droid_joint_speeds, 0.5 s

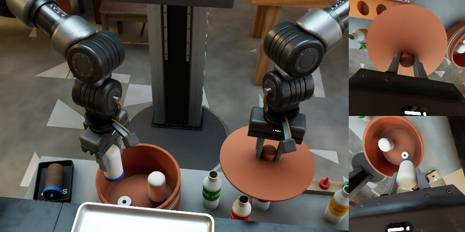R joints 98 6 -112 76 -71 13 93, 584 -84 223, 0 0 -100, 92 -39 0, 43. L joints 105 33 -117 98 -70 10 147, 545 273 239, 0 0 -100, -11 -99 0, 33. Torso joints 695. Base. Camera 1115 124 963, -67 -8 -74, -11 99 0

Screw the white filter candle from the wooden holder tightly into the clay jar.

[0.15, -0.08, -0.32, 0.06, 0.29, 0.18, -1.68, 0.69, -0.01, 0.00, 0.00, 0.00, 0.01, 0.00, 0.00, 1.00, 0.003, 0.000, 0.000, 0.000]
